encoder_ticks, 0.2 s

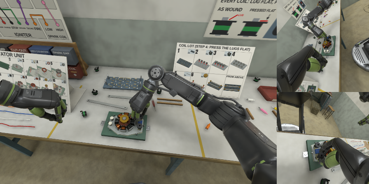R joints 59 24 -60 82 96 -92 -77, 432 -50 868, 1 2 -100, -63 78 1, 18, tips 15 29 124, 24 62 126, 6 62 126, -11 43 56, -22 42 51. L joints 76 81 -67 124 110 -66 -29, 360 247 1006, -1 0 -100, -35 93 0, 0, tips 16 -46 123, 24 -50 126, 6 -47 124, -10 -42 58, -22 -41 53. Torso joints 406. Base. Head -6 46. Camera 103 -6 1377, 69 -7 -72, -10 -100 0
2717,2319,1366,2985,3143,1002,1172,18,15,29,124,24,62,126,6,62,126,-11,43,56,-22,42,51,2915,2966,1284,3454,3304,1295,1720,0,16,-46,123,24,-50,126,6,-47,124,-10,-42,58,-22,-41,53,406,0,0,2048,1984,2569

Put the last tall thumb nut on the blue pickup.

2703,2336,1373,3013,3123,1040,1241,3,16,42,120,23,56,124,6,55,123,-10,43,56,-21,41,52,2915,2966,1284,3454,3304,1295,1720,0,16,-52,121,23,-46,123,6,-45,123,-10,-42,57,-22,-41,53,406,0,0,2048,1984,2570
